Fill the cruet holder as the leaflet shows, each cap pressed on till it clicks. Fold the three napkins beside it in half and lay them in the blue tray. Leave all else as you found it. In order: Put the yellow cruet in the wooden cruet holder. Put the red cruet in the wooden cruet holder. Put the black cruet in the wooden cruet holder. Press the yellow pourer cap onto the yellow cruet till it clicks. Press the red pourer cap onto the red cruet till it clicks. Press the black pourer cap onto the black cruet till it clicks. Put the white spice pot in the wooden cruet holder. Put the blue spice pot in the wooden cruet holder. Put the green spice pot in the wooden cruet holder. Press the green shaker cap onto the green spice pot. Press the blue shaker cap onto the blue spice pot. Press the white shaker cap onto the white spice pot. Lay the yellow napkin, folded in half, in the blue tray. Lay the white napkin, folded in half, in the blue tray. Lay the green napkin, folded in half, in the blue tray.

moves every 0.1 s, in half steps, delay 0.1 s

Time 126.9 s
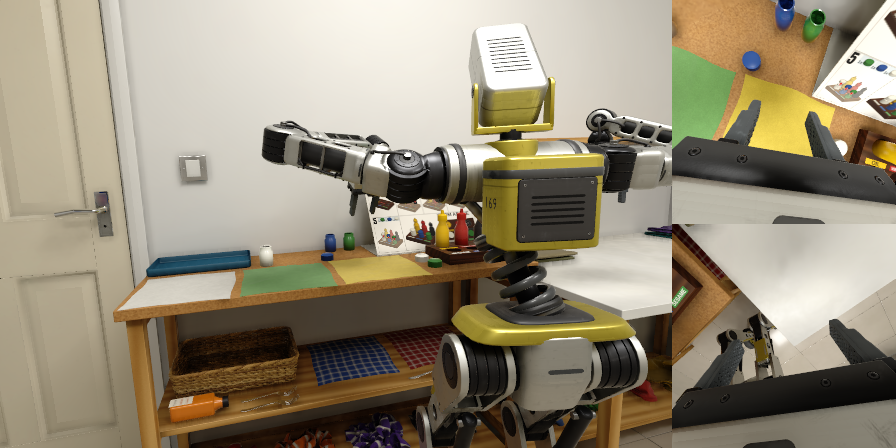C509 R676534505500600500598500479110e718508454 L513539536482587545593500537058e465488470

L410516493503494501500
L410516493
L410516493503496501500
L410516493503496501500
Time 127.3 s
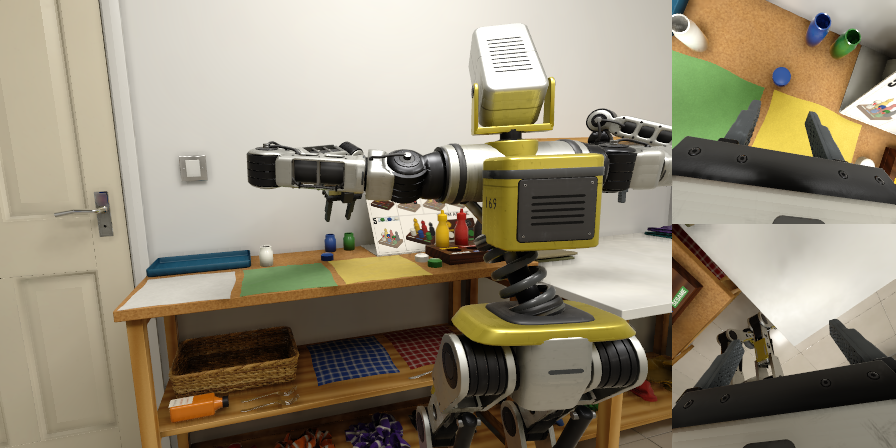C509 R676534505500600500598500479110e718508454 L491543534481587546592499540058e458505451

L410516493503496503500
L410516493503494503500
L410518495503494501500e504538459
L411522499503496501500e505536465
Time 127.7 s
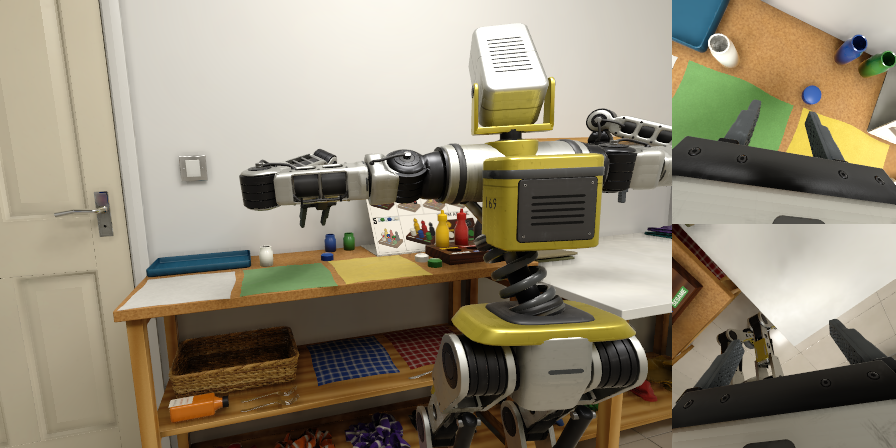C509 R676534505500600500598500479110e718508454 L472547532478585547590500543058e458514440

L413528505e505528475
L417532510
L418538512
L421538515
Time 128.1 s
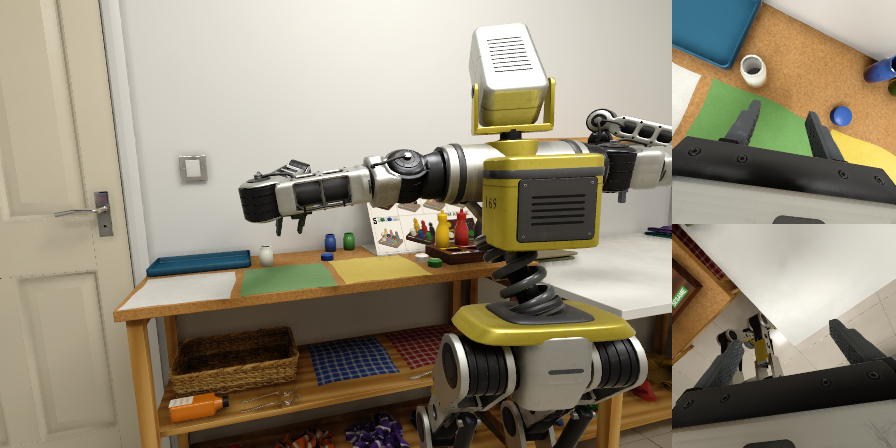C509 R676534505500600500598500479110e718508454 L453554534478585547590500543058e459518437

L431536516
L444530514
L459522509
L472514505e497486505
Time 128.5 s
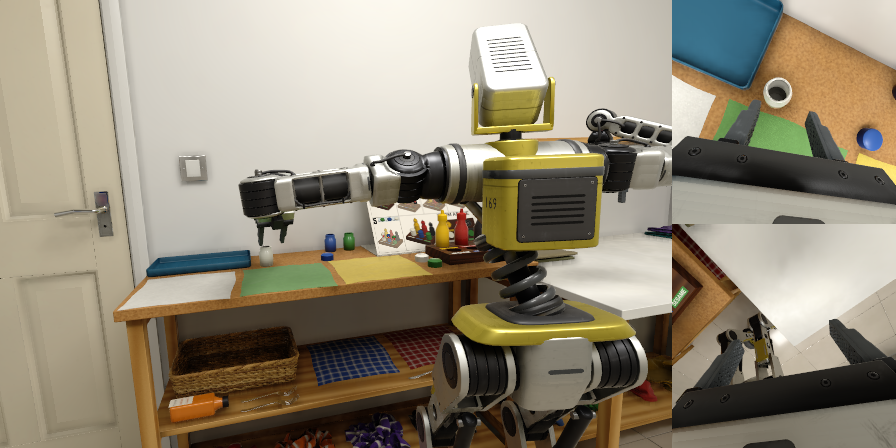C509 R676534505500600500598500479110e718508454 L441560536477585547590500544058e459516438

L487506504
hold
hold
hold
hold
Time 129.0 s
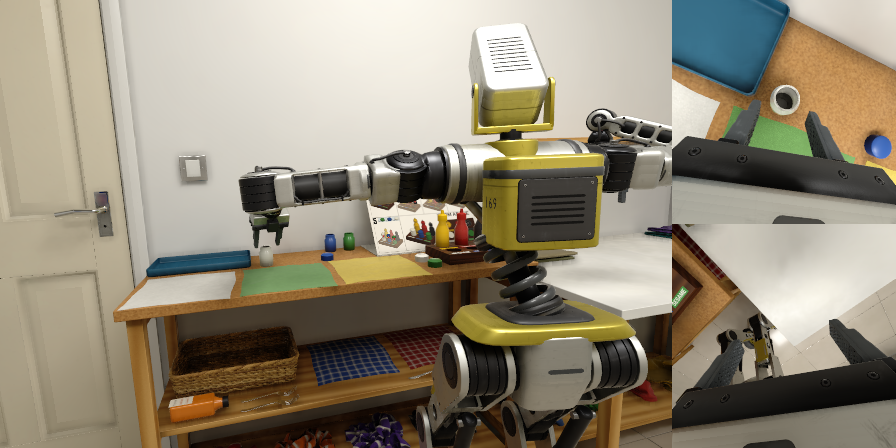C509 R676534505500600500598500479110e718508454 L439561537477585548590500544058e459514439

L499506503
L496512508
L495520512
L494526514
L494530514500498500500
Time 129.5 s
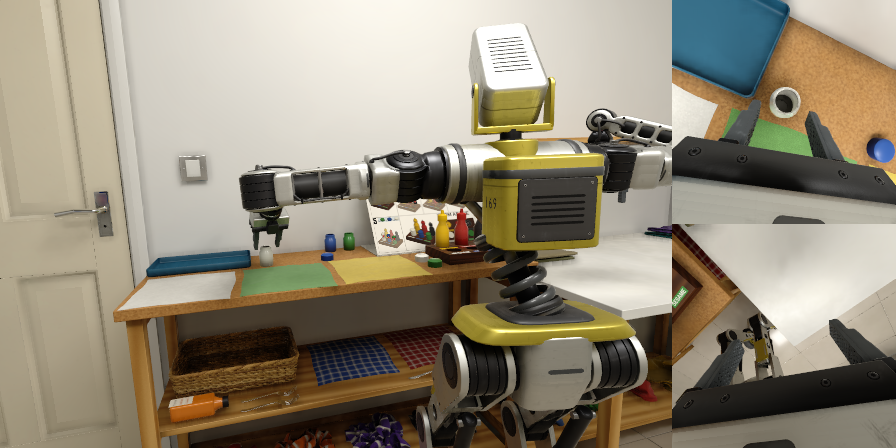C509 R676534505500600500598500479110e718508454 L438565539477585547590500544058e458513442

L492528515
L494524514
L495520512
L496516508
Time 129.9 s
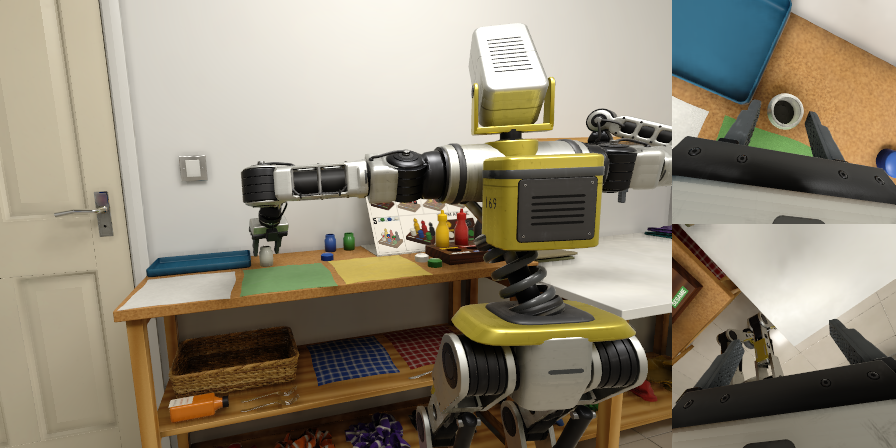C509 R676534505500600500598500479110e718508454 L437570542477585547590500544058e458511446

L497510505
L499504503
hold
hold
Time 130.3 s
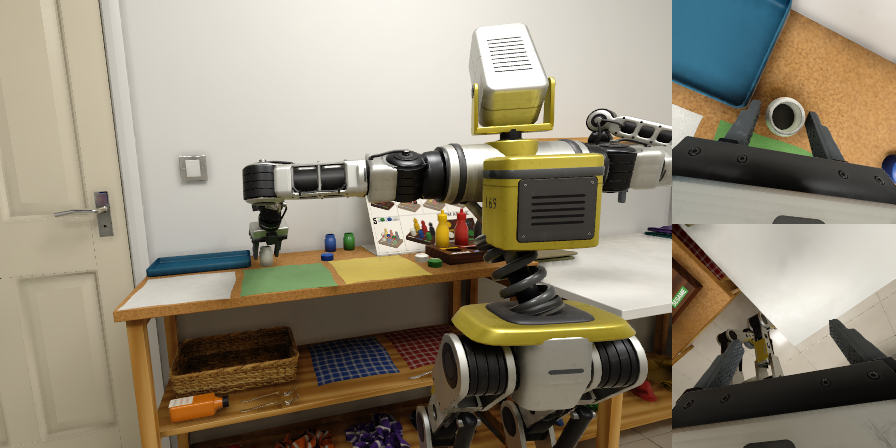C509 R676534505500600500598500479110e718508454 L436572543477585547590500544058e458510447

L500500500500500500492
hold
L500500500500500500492
hold
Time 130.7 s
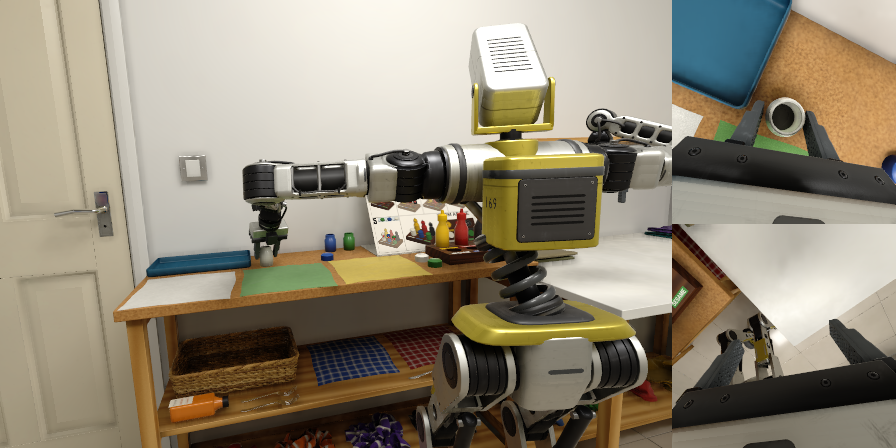C509 R676534505500600500598500479110e718508454 L436572543477585547590500544043e458510447

L500500500500500500492
hold
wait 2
L500480500
L501460497
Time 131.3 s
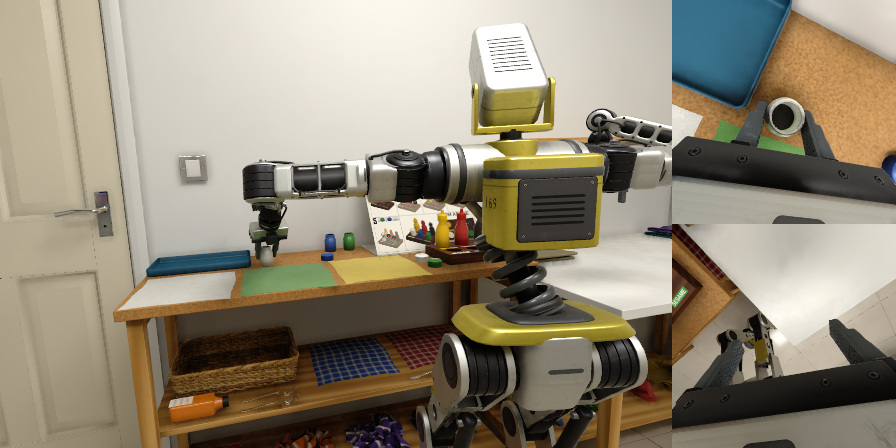C509 R676534505500600500598500479110e718508454 L436572543477585547590500544043e458510447

L510436497
L522426497
L551442501501502502500
L575470503501504502500
